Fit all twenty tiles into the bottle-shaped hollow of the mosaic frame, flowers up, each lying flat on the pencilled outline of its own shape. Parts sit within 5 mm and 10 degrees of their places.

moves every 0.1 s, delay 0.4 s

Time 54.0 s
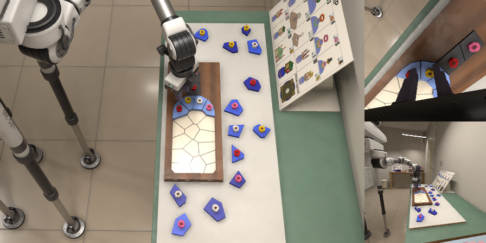C560 R503795448500600500554500584029e457713523

R516500567501476500500
R516502565501476500500
R516504562501477499500
R513510551500481499500
R509514538500486500500
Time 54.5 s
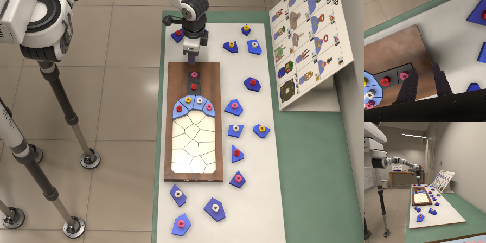C560 R512795483500600499513501599029e438713530

R505513521501493500500
R503509508501497500500
R501505501
R500502500
hold
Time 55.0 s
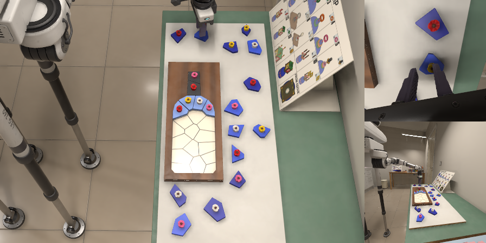C560 R520799513500600499475501597029e434717531

hold
hold
R501504500
R501508500
R501509500
R500508499
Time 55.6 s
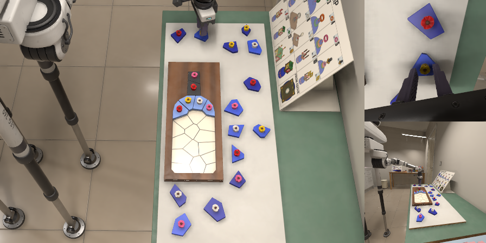C560 R521802515500600500472500596029e435718531

R500505499
hold
hold
R500500500500500500472
hold
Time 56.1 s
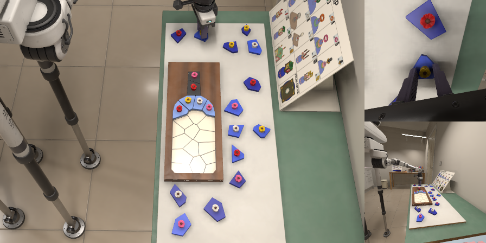C560 R521806515500600500472500596029e435720531

hold
hold
hold
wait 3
R500494500
R500486499
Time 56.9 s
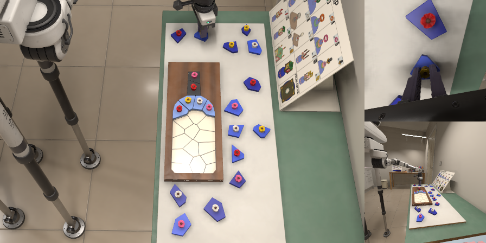C560 R521806515500600500472500596017e436720531

R499477495500498500500
R499472489500495500500
R498477474500488500500
R497487458500482500500
R496496445500476500500e513496496
R495499437500472500500
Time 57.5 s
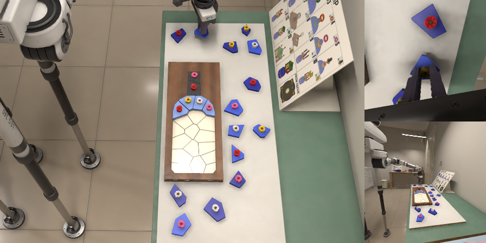C560 R521798513500600500470500596017e435717531

R495500434500471500500
R495500434500471500500
R495501434500470500500
R495500434499470500500
R495500434499470499500
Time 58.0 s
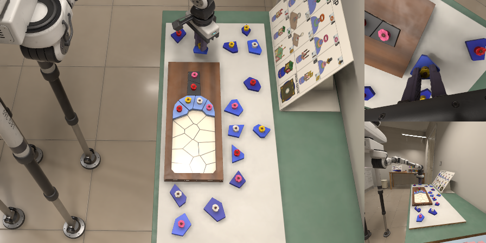C560 R518793487500600500435500576017e440712529

R495500436500471499500
R496501441500473500500
R497503448499476500500
R497507463499483500500e526509481
R498509479500490500500
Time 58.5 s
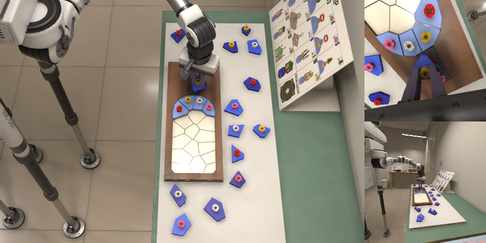C560 R515794451500600500405500531017e458710521

R500509492
R500506498
R500503500
hold
hold
